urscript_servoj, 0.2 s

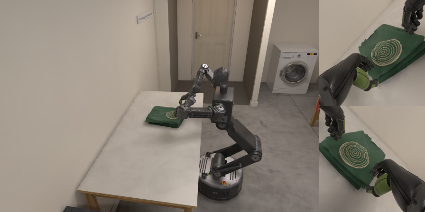R joints 125 41 -119 139 -120 66 -86, 393 -105 115, 6 0 -100, 98 20 6, 37, tips 15 21 124, 21 73 125, 4 73 125, -13 74 121, -28 76 109. L joints 110 40 -103 138 59 -80 95, 392 90 113, 6 -1 -100, -99 13 -6, 37, tips 15 -21 124, 21 -73 125, 4 -73 125, -13 -74 122, -27 -75 110. Torso joints 314. Base. Camera -41 1774 1201, 31 -82 -49, -95 -32 -6
servoj([2.1737, 0.7220, -2.0694, 2.4174, -2.0880, 1.1458, -1.5050]) # right
rq_move(156) # right
set_thumb([0.015, 0.021, 0.124]) # right
set_index([0.021, 0.073, 0.125]) # right
set_middle([0.004, 0.073, 0.125]) # right
set_ring([-0.013, 0.074, 0.121]) # right
set_little([-0.028, 0.076, 0.109]) # right
servoj([1.9221, 0.7004, -1.8034, 2.4002, 1.0353, -1.3910, 1.6639]) # left
rq_move(156) # left
set_thumb([0.015, -0.021, 0.124]) # left
set_index([0.021, -0.073, 0.125]) # left
set_middle([0.004, -0.073, 0.125]) # left
set_ring([-0.013, -0.074, 0.122]) # left
set_little([-0.027, -0.075, 0.110]) # left
set_torso([0.314])
set_base([0.000, 0.000, 0.0000])

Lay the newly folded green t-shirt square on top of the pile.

servoj([2.1771, 0.7270, -2.0689, 2.4194, -2.0851, 1.1458, -1.5092]) # right
rq_move(147) # right
set_thumb([0.015, 0.018, 0.124]) # right
set_index([0.021, 0.075, 0.125]) # right
set_middle([0.004, 0.076, 0.125]) # right
set_ring([-0.013, 0.076, 0.121]) # right
set_little([-0.028, 0.078, 0.109]) # right
servoj([1.9241, 0.7010, -1.8009, 2.4007, 1.0389, -1.3921, 1.6628]) # left
rq_move(146) # left
set_thumb([0.015, -0.018, 0.124]) # left
set_index([0.021, -0.075, 0.125]) # left
set_middle([0.004, -0.076, 0.125]) # left
set_ring([-0.013, -0.076, 0.122]) # left
set_little([-0.027, -0.078, 0.110]) # left
set_base([0.000, 0.000, 0.0001])
